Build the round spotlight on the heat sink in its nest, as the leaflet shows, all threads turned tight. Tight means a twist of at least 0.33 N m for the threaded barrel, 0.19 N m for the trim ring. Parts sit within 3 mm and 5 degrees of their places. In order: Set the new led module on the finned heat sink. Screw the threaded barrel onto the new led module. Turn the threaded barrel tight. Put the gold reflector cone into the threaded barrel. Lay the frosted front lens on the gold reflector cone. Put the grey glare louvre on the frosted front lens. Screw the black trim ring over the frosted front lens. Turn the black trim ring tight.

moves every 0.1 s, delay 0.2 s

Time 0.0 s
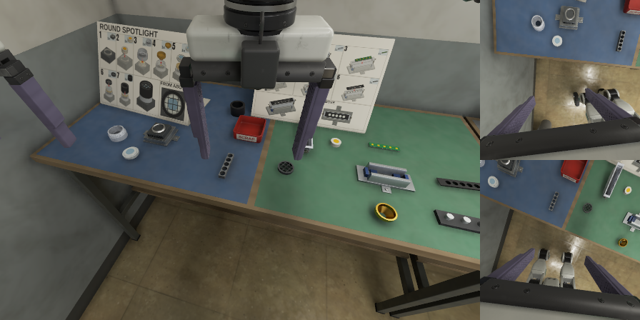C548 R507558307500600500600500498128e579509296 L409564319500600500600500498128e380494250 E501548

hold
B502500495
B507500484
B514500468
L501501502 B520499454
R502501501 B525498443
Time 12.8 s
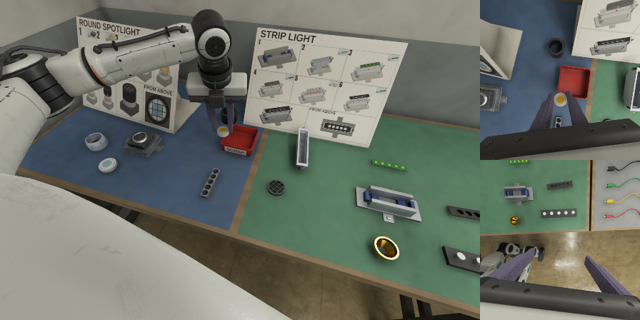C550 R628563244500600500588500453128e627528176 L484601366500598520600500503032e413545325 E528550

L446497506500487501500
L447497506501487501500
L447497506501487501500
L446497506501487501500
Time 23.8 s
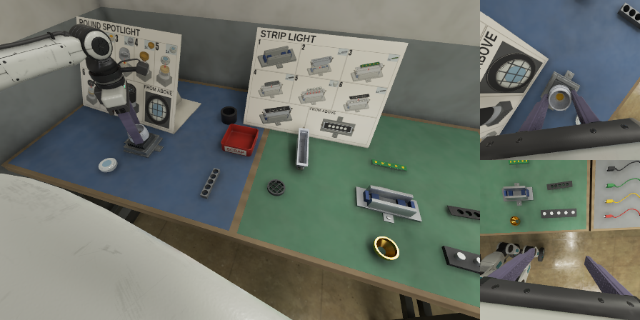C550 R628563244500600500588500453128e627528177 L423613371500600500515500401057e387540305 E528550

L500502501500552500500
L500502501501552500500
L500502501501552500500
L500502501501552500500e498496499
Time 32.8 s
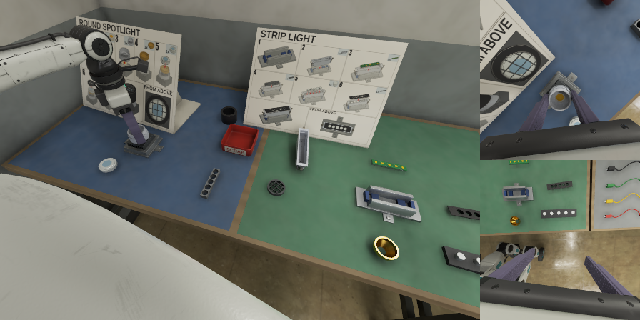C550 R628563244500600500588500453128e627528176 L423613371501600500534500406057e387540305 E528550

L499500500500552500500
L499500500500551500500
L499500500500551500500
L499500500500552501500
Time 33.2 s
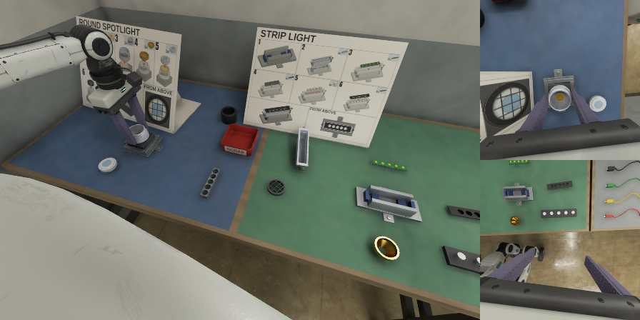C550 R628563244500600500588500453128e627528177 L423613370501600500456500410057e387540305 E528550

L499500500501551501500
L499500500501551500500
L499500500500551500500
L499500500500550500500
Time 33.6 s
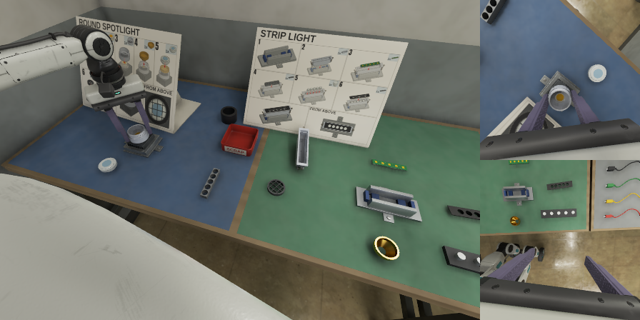C550 R628563244500600500588500453128e627528177 L423613370500600500405500468057e387540305 E528550

L499500500500541500500
L499500500500529500500
L499500500500515501500
hold
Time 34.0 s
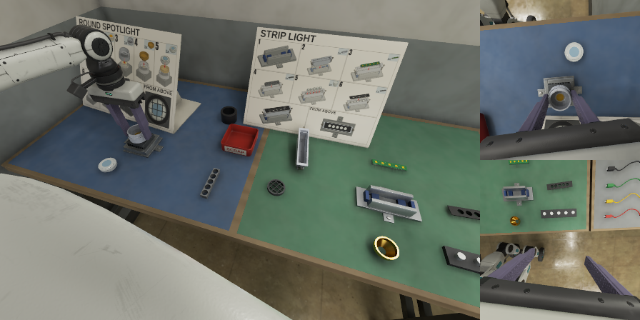C550 R628563244500600500588500453128e627528177 L423613370501600500406501534057e387540305 E528550

hold
L499500500500500500513
hold
hold
hold
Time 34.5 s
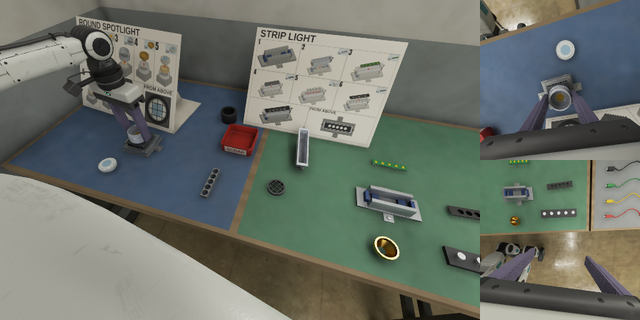C550 R628563244500600500588500453128e627528177 L423613371500600500409500542057e387540305 E528550

L501500500500498500500
L501500500500489500500
L501500500500477500500e499496500
L500500500500464500500
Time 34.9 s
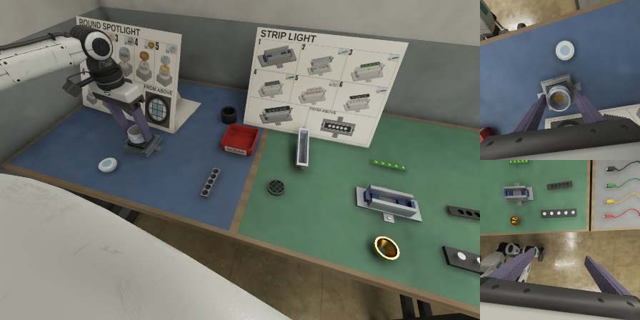C550 R628563244500600500588500453128e627528177 L423613371500600500408500539070e387540305 E528550

L500499500500454500500
L500501499500450500500
L500501500500449500500
L500500500500448500500
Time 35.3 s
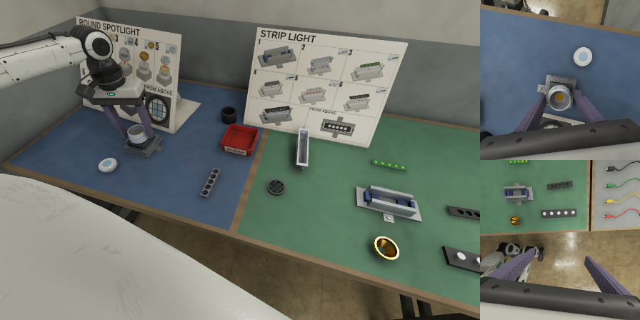C550 R628563244500600500588500453128e627528176 L423613370500600500404500471070e387540305 E528550

L500500500500448500500
L500500500500449500500
L500500500500449500500
L500500500500449500500
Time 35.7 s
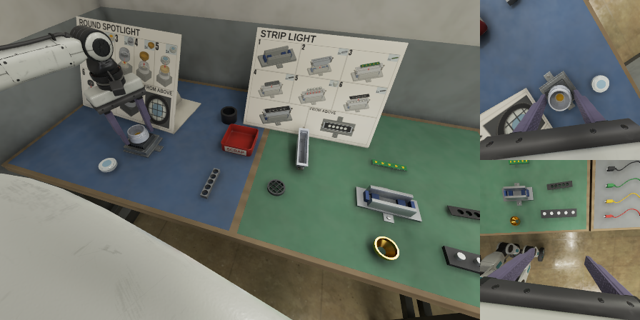C550 R628563244500600500588500453128e627528177 L423613370500600500446500416070e387540305 E528550

L500500500500449500500
L500500500500449500500
L501500500500449500500
L501500500500449500500
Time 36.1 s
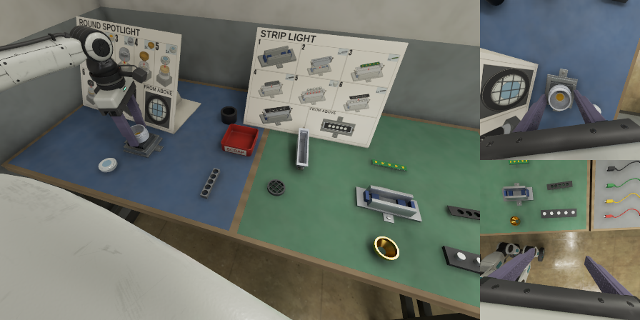C550 R628563244500600500588500453128e627528177 L423613371500600500521500402070e387540305 E528550

L500500500500449500500e500498501
L500500500500449499500
L500499500500449499500
L499500500499449500500
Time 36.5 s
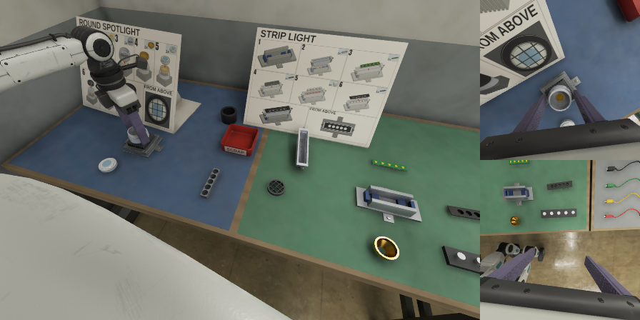C550 R628563244500600500588500453128e627528176 L423613371500600501584500446070e387540305 E528550

L500500500500448500500
L500500500500448500500
L500500500500449500500
L500500500500449500500
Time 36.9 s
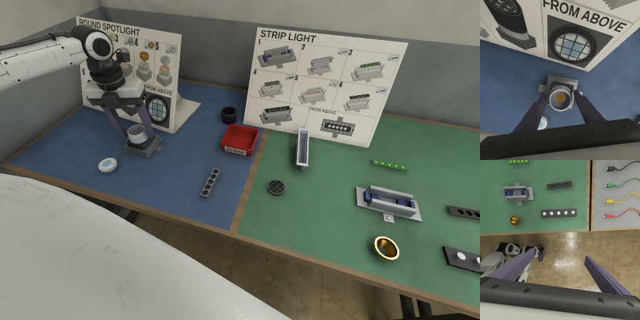C550 R628563244500600500588500453128e627528176 L423613370500600500597500523070e387540305 E528550

L500500500500449500500
L500500500500449499500e499497500
L500500500500449499500
L500500500500449500500
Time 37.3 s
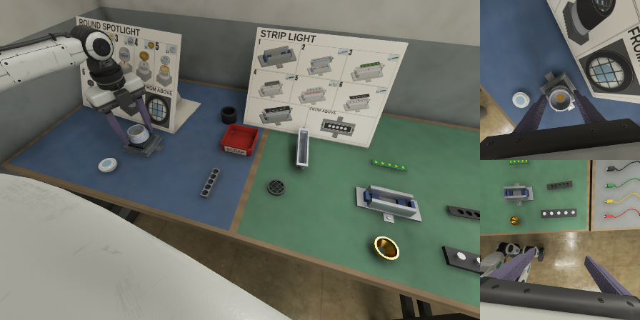C550 R628563244500600500588500453128e627528177 L423613370500600500552500586070e387540305 E528550

L500501500500449500500
L500500500500449500500
L500499500500451500500
L500500500500460500500
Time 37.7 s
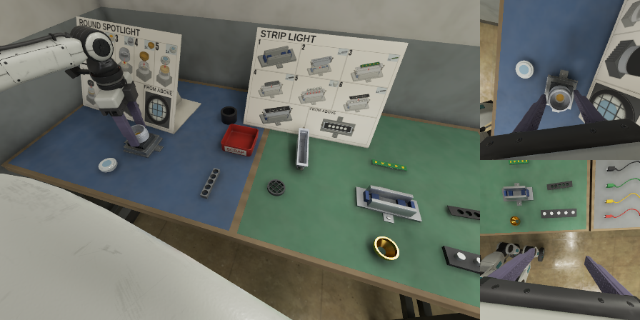C550 R628563244500600500588500453128e627528176 L423613371500600500476500597070e387540305 E528550

L500500500500471500500
L500500500500485500500
L501500500500496500500
hold
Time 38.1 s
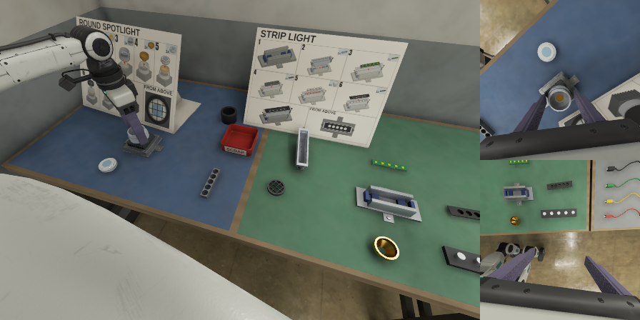C550 R628563244500600500588500453128e627528176 L423613371500600500429500570070e387540305 E528550

L500500500500500500477
hold
hold
hold
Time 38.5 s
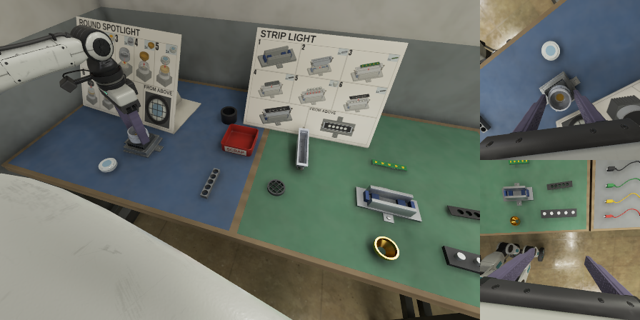C550 R628563244500600500588500453128e627528176 L423613371500600500428500569067e387540305 E528550

hold
hold
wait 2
L500500500500511500500
L500500500500524500500
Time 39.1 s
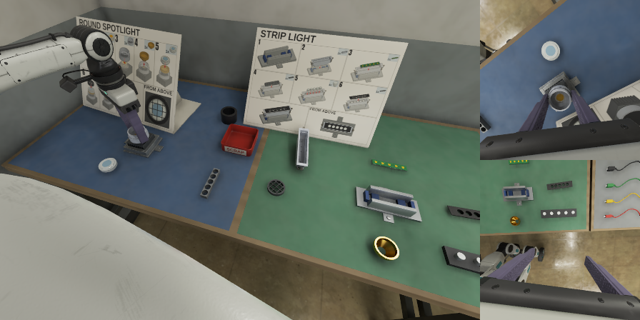C550 R628563244500600500588500453128e627528176 L423613371500600500428500569056e387540305 E528550

L500500500500537500500
L500500500500546500500
L500500500500550500500
L500500500500551500500e499497500
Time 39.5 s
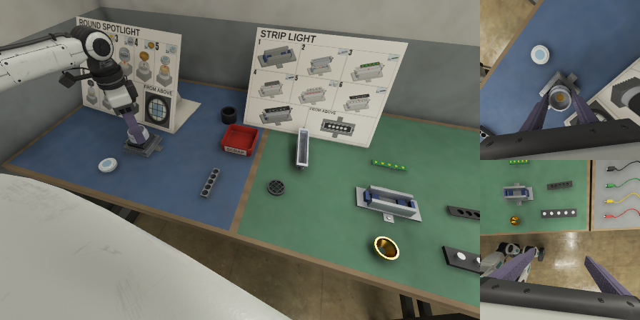C550 R628563244500600500588500453128e627528176 L423613370500600500464500593056e387541305 E528550

L500500500500551500500
L500500500500551500500
L499500500500552500500
L499500500500552500500
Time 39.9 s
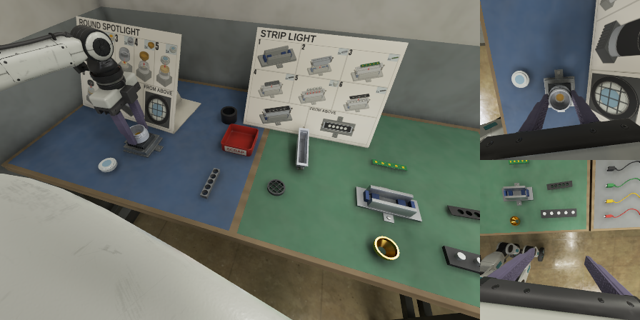C550 R628563244500600500588500453128e627528177 L423613370500600500540500592056e387540305 E528550

L499500500500551500500
L499500500500551500500
L499500500500551500500
L499500500500551500500
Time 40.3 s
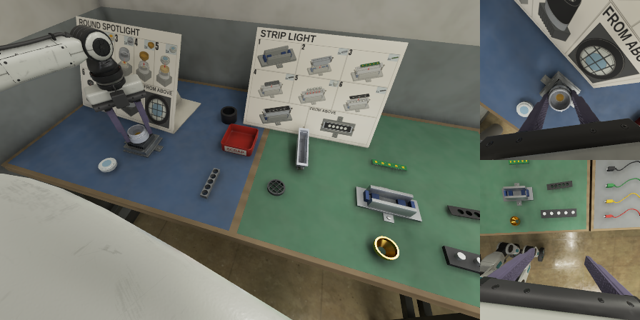C550 R628563244500600500588500453128e627528177 L423613371500600500597500526056e387540305 E528550

L499500500500552501500
L499500500501552501500
L499500500500551500500e499496500
L499500500500551500500
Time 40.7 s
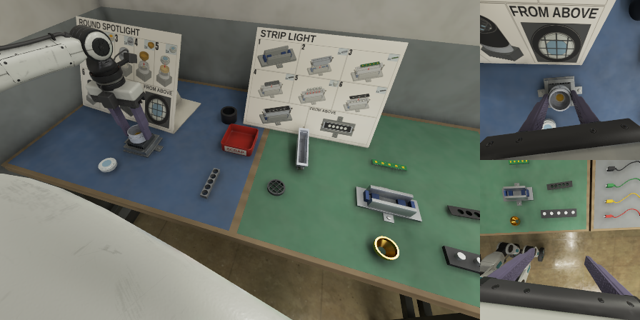C550 R628563244500600500588500453128e627528177 L423613371500600500591500458056e387540305 E528550

L499500500500551501500
L499500500501551501500
L499500500500551500500
L499500500500552500500
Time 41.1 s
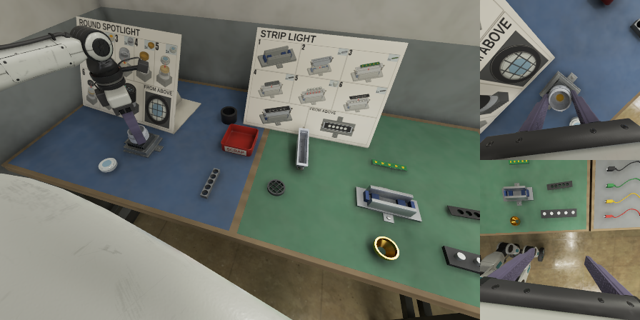C550 R628563244500600500588500453128e627528176 L423613370500600500534500406056e387540305 E528550

L499500500501552501500
L499500500501551501500
L499500500500551500500
L499500500500551500500
